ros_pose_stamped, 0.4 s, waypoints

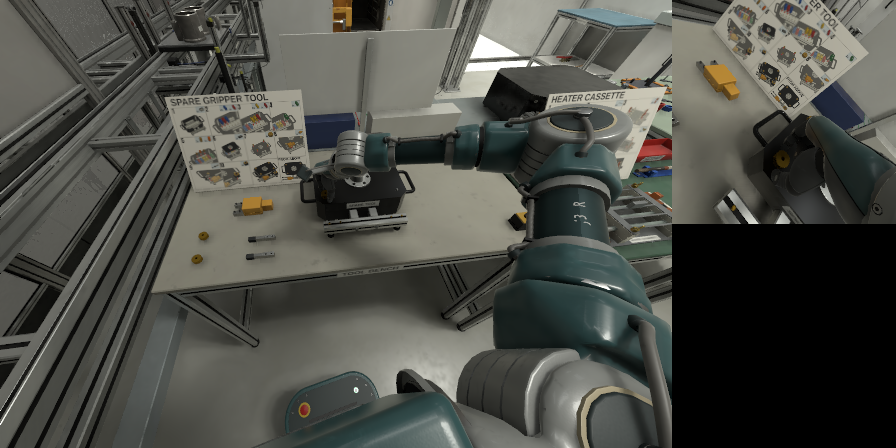R 589 -133 955, 0 2 -100, 98 19 1, 17, tips 13 25 124, 16 68 126, 7 45 70, -10 42 62, -22 41 56. Base. Head -17 52. Camera 126 -26 1421, 59 -18 -79, -29 -96 0
pose: {position: {x: 0.5887, y: -0.1333, z: 0.9547}, orientation: {x: -0.637, y: -0.771, z: -0.007, w: 0.004}}
gripper: {position: 0.0166}
thumb: {thumb_x: 0.0134, thumb_y: 0.0247, thumb_z: 0.1244}
index: {index_x: 0.0159, index_y: 0.0681, index_z: 0.1257}
middle: {middle_x: 0.0068, middle_y: 0.0445, middle_z: 0.0697}
ring: {ring_x: -0.0101, ring_y: 0.0421, ring_z: 0.0625}
little: {little_x: -0.0218, little_y: 0.0409, little_z: 0.0563}
base: {forward: 0.0000, left: 0.0000, turn_left: 0.000}
head: {pan: -0.295, tilt: 0.908}

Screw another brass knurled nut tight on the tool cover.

pose: {position: {x: 0.5890, y: -0.1334, z: 0.9549}, orientation: {x: -0.639, y: -0.769, z: -0.006, w: 0.002}}
gripper: {position: 0.0036}
thumb: {thumb_x: -0.0019, thumb_y: 0.0340, thumb_z: 0.1244}
index: {index_x: 0.0306, index_y: 0.0589, index_z: 0.1257}
middle: {middle_x: 0.0068, middle_y: 0.0444, middle_z: 0.0689}
ring: {ring_x: -0.0102, ring_y: 0.0421, ring_z: 0.0626}
little: {little_x: -0.0212, little_y: 0.0410, little_z: 0.0554}
base: {forward: 0.0006, left: -0.0002, turn_left: 0.000}
